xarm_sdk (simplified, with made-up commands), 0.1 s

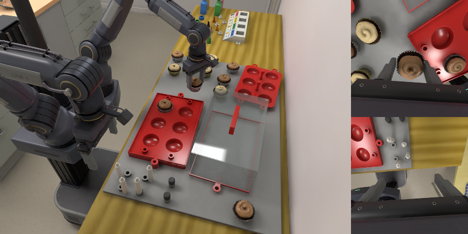R 378 -327 264, 0 0 -100, 0 -100 0, 110. L 526 182 115, 0 0 -100, -61 -79 -1, 59. Base. Camera 665 -670 800, -18 67 -72, 97 26 0
right.set_servo_cartesian([378.5, -327.1, 263.7, 180.0, 0.1, 0.0])
right.set_gripper_position(850)
left.set_servo_cartesian([525.8, 181.9, 114.8, -179.7, -0.1, -37.6])
left.set_gripper_position(452)
base.move(0.0, 0.0, 0.0)

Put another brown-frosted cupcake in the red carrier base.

right.set_servo_cartesian([378.9, -327.1, 263.6, 180.0, 0.1, 0.0])
left.set_servo_cartesian([498.7, 131.5, 123.6, -179.8, 0.0, -37.6])
left.set_gripper_position(450)
base.move(-0.1, 0.0, 0.0)
